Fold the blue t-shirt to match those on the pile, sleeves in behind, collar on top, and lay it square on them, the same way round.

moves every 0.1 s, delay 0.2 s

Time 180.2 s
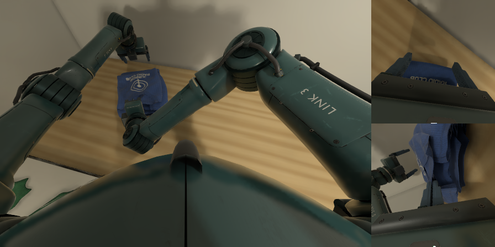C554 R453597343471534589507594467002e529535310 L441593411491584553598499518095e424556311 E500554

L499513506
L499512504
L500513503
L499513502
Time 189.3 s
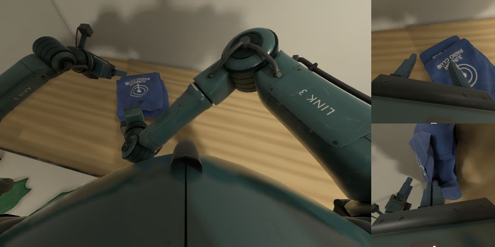C554 R454597335471534589507594467002e528535309 L431580373520564574585527454075e378561275 E500554

L494501471509514507497
L494502470509514508500
L494503469510514508500
L493504468510513508500
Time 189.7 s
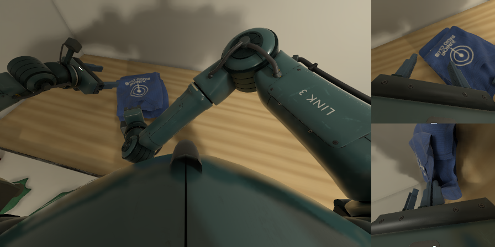C554 R454597335471534589507594467002e528535309 L428580360530557577570542442072e369554259 E500554

L493505467510513508496
L494505468511513509500
L495505470511513508500
L497505476509511506500
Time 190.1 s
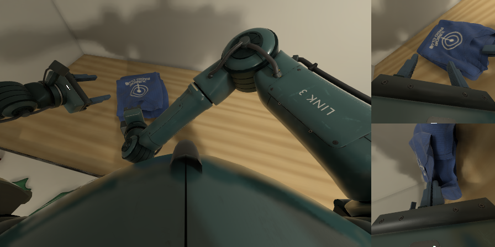C554 R454597335471534589507594467002e528535309 L425581347538549578552559438068e364539245 E500554

L498504483507508505500
L498504486506506505500
L498504487505506505497
L498505486506507505500
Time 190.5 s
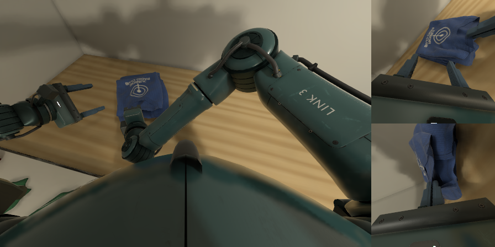C554 R454597335471534589507594467002e528535309 L424583337545543578536572440068e363530235 E500554

L498506484508508506500
L499506484509508506500
L499508483507506505500
L499510484505505504500
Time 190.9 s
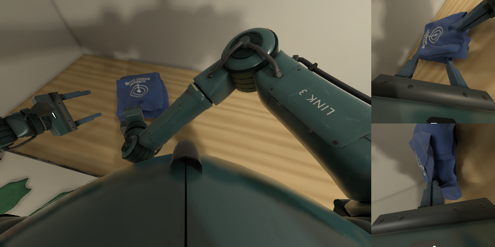C554 R454597335471534589507594467002e528535309 L423585331550538578524580445065e364533228 E500554

L500511484504504504497
L501512485504503504500e502505488
L503513485504503503500
L504514487505504503500
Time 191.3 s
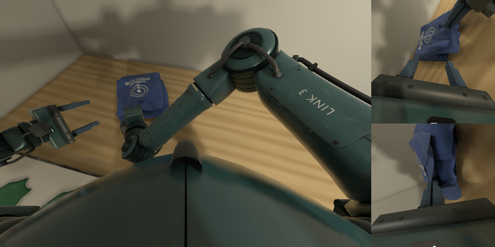C554 R454597335471534589507594467002e528535309 L423589325552536577517585449062e365536223 E500554

L505514489505504504500
L505513491504503504500e501507497
L503508494502502502497
L501504497501501501497
